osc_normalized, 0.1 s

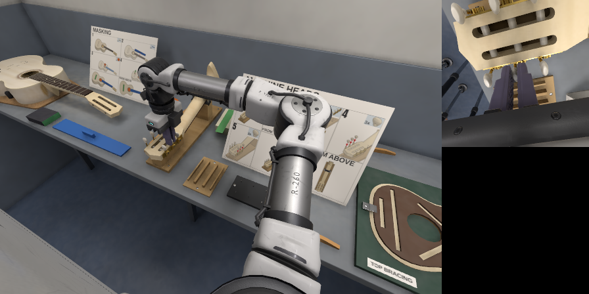R 607 400 959, -1 0 -100, 100 -2 -1, 7. Camera 243 37 1416, 63 31 -71, 45 -90 0

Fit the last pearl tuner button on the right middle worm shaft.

[0.000, 0.000, 0.000, 0.000, 0.000, 0.000, 0.65]
